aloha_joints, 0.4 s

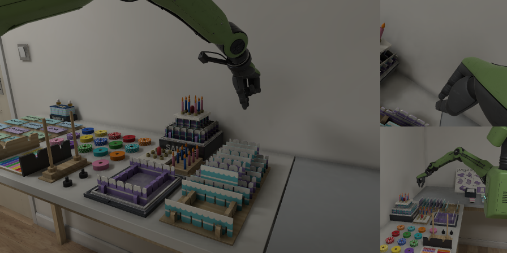R joints -55 131 58 19 133, 620 -581 201, 12 -12 -99, 98 -12 13, 0, tips 15 36 125, 16 55 127, 6 43 74, -10 40 66. Torso joints 705. Base. Camera -161 -729 367, 88 37 -29, 39 -92 0
[-0.956, 2.285, 1.010, 0.328, 2.323, 0.00, 0.015, 0.036, 0.125, 0.016, 0.055, 0.127, 0.006, 0.043, 0.074, -0.010, 0.040, 0.066, 0.705, 0.000, 0.000, 0.000]

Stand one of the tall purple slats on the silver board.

[-0.957, 2.285, 1.012, 0.324, 2.324, 0.00, 0.015, 0.035, 0.125, 0.016, 0.060, 0.127, 0.006, 0.044, 0.074, -0.009, 0.040, 0.066, 0.657, 0.000, 0.000, 0.000]
